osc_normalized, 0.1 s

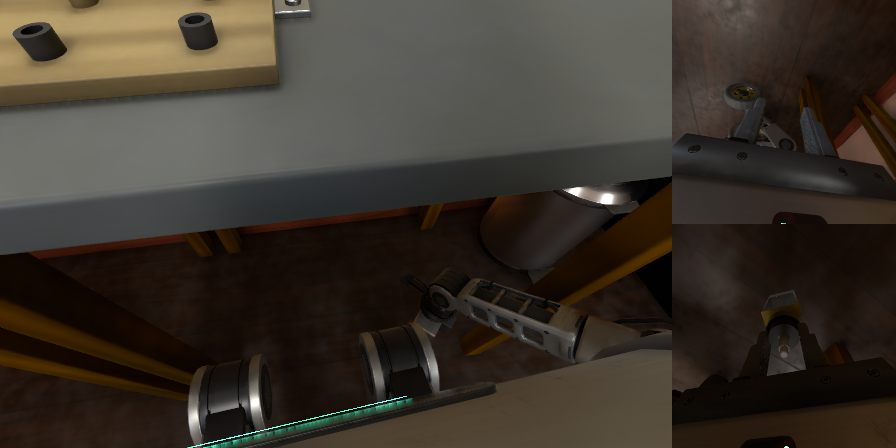R 266 -244 144, -5 8 -100, 69 -72 -9, 35. L 90 526 603, 0 -17 -98, 100 0 0, 45. Base. Head -11 56. Camera 110 -14 880, 55 -11 -83, -20 -98 0

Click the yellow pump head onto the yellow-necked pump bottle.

[-0.010, 0.012, 0.001, 0.002, 0.016, 0.049, 0.47, 0.000, 0.000, 0.000, 0.000, 0.000, 0.000, 0.18, 0.000, 0.000, 0.000, 0.000, 0.000]
